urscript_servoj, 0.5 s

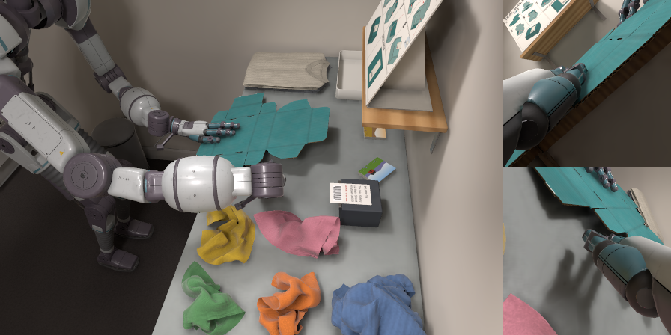R joints 79 25 -41 51 87 -82 -114, 891 -205 815, 36 15 -92, -43 90 -2, 35, tips 72 128 92, 38 178 119, 6 189 126. L joints 14 22 -35 114 -59 -46 65, 598 97 727, 66 15 -74, -75 7 -66, 33, tips 66 -130 91, 38 -177 120, 6 -190 126. Torso joints 473. Base. Camera 1022 -957 1728, -19 68 -71, 98 21 -7
servoj([1.3733, 0.4376, -0.7161, 0.8837, 1.5152, -1.4336, -1.9980]) # right
rq_move(180) # right
set_thumb([0.072, 0.128, 0.092]) # right
set_index([0.038, 0.178, 0.119]) # right
set_middle([0.006, 0.189, 0.126]) # right
servoj([0.2528, 0.3810, -0.6119, 1.9885, -1.0330, -0.8075, 1.1311]) # left
rq_move(184) # left
set_thumb([0.066, -0.130, 0.091]) # left
set_index([0.038, -0.177, 0.120]) # left
set_middle([0.006, -0.190, 0.126]) # left
set_torso([0.473])
set_base([0.000, 0.000, 0.0000])

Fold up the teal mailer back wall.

servoj([1.3908, 0.3015, -0.7368, 0.7624, 1.5533, -1.4125, -2.0587]) # right
set_index([0.038, 0.177, 0.120]) # right
servoj([0.2558, 0.3781, -0.6109, 1.9767, -1.0353, -0.8043, 1.1336]) # left
rq_move(182) # left
set_thumb([0.067, -0.129, 0.092]) # left
set_index([0.037, -0.177, 0.119]) # left
set_middle([0.006, -0.189, 0.126]) # left
set_base([0.000, 0.000, -0.0006])
